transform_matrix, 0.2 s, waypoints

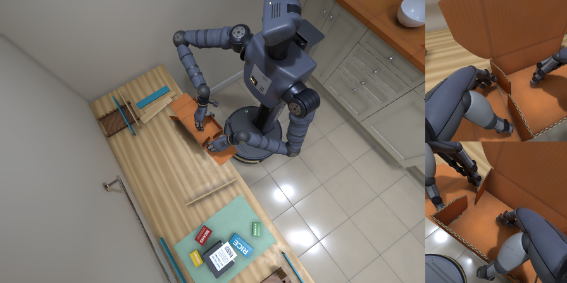R 391 -90 831, -23 24 -94, 95 26 -17, 96, tips 18 -9 123, 21 106 124, 4 106 125, -12 107 122, -28 104 102. L 424 35 843, -1 -51 -86, -100 3 -1, 88, tips 15 4 125, 21 -98 125, 4 -99 125, -13 -99 122, -28 -99 105. Base. Camera 610 376 1995, -14 -28 -95, -82 58 -5
right matrix: -0.201 0.952 -0.230 0.391 0.937 0.256 0.240 -0.090 0.287 -0.168 -0.943 0.831; gripper: 0.096; thumb: 0.018 -0.009 0.123; index: 0.021 0.106 0.124; middle: 0.004 0.106 0.125; ring: -0.012 0.107 0.122; little: -0.028 0.104 0.102
left matrix: -0.031 -0.999 -0.012 0.424 -0.860 0.033 -0.509 0.035 0.510 -0.005 -0.860 0.843; gripper: 0.088; thumb: 0.015 0.004 0.125; index: 0.021 -0.098 0.125; middle: 0.004 -0.099 0.125; ring: -0.013 -0.099 0.122; little: -0.028 -0.099 0.105
base: 0.000 0.000 0.000

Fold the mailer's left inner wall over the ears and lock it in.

right matrix: -0.186 0.931 -0.313 0.385 0.933 0.267 0.239 -0.095 0.307 -0.248 -0.919 0.812; thumb: 0.013 -0.008 0.123; ring: -0.017 0.096 0.125
left matrix: -0.053 -0.998 -0.017 0.419 -0.842 0.054 -0.537 0.073 0.537 -0.014 -0.843 0.843; gripper: 0.094; thumb: 0.015 0.008 0.124; index: 0.022 -0.102 0.125; middle: 0.004 -0.101 0.125; ring: -0.013 -0.102 0.122; little: -0.028 -0.101 0.104
